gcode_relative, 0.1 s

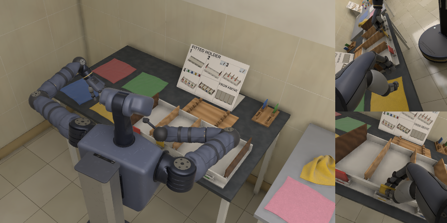R 440 58 87, 9 36 -93, 99 -15 4, 1, tips 15 37 124, 24 53 125, 5 54 125, -10 43 56, -22 41 51. L 449 450 184, 0 0 -100, 2 100 0, 26, tips 15 -27 124, 23 -68 125, 6 -67 125, -10 -40 66, -21 -39 59. Base. Camera -632 -510 1336, 68 33 -66, 46 -89 2

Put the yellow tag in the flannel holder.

T1 G91 G1 X0.1 Y1.4 Z0.0 A0.1 B0.7 C-0.4 S0.0
